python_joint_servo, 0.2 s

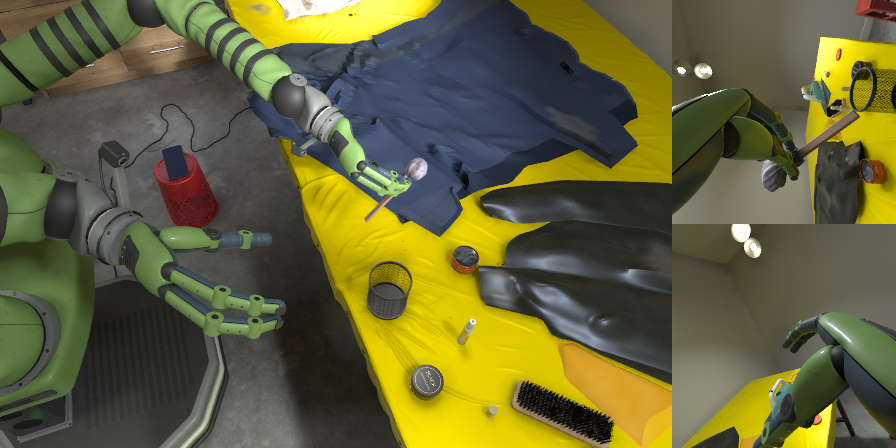R joints 11 -10 26 146 61 -80 9, 506 -372 441, 90 -28 -33, -12 -89 43, 118, tips 15 -28 141, 23 110 144, 6 110 144. L joints 16 71 59 86 -149 2 18, 788 -149 223, 78 -38 -49, 23 91 -34, 10, tips 14 -25 147, 24 -51 144, 6 -51 144. Torso joints 407. Camera 500 -628 889, 18 53 -83, 94 -33 -1
right.servo_j([0.195, -0.172, 0.446, 2.553, 1.073, -1.405, 0.150])
right.gripper.move(0.118)
right.move_thumb(0.015, -0.028, 0.141)
right.move_index(0.023, 0.110, 0.144)
right.move_middle(0.006, 0.110, 0.144)
left.servo_j([0.282, 1.235, 1.025, 1.500, -2.606, 0.026, 0.315])
left.gripper.move(0.010)
left.move_thumb(0.014, -0.025, 0.147)
left.move_index(0.024, -0.051, 0.144)
left.move_middle(0.006, -0.051, 0.144)
torso.move(0.407)

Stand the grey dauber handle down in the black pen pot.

right.servo_j([0.195, -0.170, 0.446, 2.554, 1.072, -1.406, 0.152])
left.servo_j([0.266, 1.310, 1.048, 1.439, -2.505, -0.122, 0.014])
left.gripper.move(0.000)
left.move_thumb(0.016, -0.037, 0.146)
left.move_index(0.022, -0.045, 0.141)
left.move_middle(0.006, -0.047, 0.142)
